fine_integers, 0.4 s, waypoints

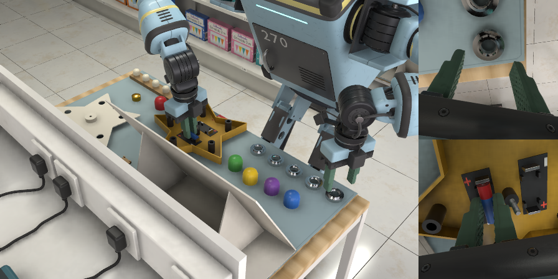R 455 -56 38, -8 1 -100, -100 0 8, 13. L 364 356 64, 0 1 -100, -93 38 0, 54. Base. Camera 1117 694 809, -55 -56 -62, -71 71 -1
45534,-5609,3790,21860,-21868,-1008,1296,36391,35628,6373,-17466,26022,62,5447,0,0,0

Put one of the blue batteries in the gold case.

45534,-5609,3190,21863,-21877,-1000,740,36330,35591,6432,-17374,26045,55,5447,-1,7,7
